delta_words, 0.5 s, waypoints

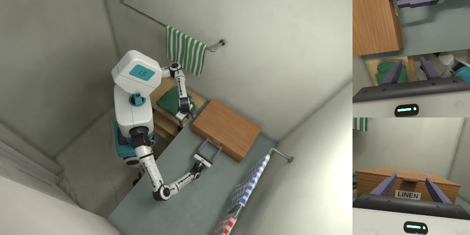R 334 1368 601, 59 -13 79, 80 0 -60, 102. L 119 1291 740, 9 99 7, -60 11 -80, 64. Base. Camera 2303, 4 86 51, 100 -5 0

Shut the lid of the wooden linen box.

R left 36 up 29 near 35 tipnear 3 tipleft 3 open 19 L left 7 up 31 near 14 tipaway 0 open 38 B500500500
